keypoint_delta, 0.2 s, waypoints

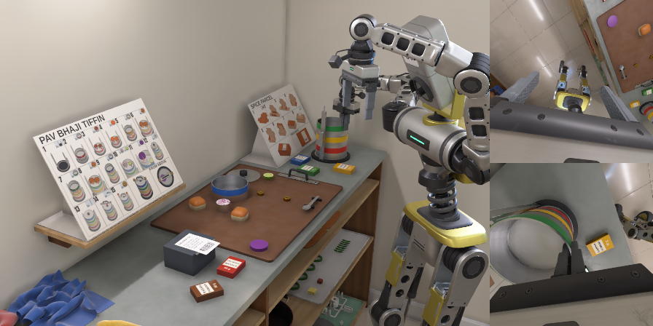R 433 773 2262, 0 100 0, 67 0 -74, 3. L 294 421 1386, 0 100 0, -30 0 96, 110. Base. Camera 928, 0 38 92, 100 0 0

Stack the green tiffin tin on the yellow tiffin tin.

R500500500503500497497500503 L499500501 B500500500
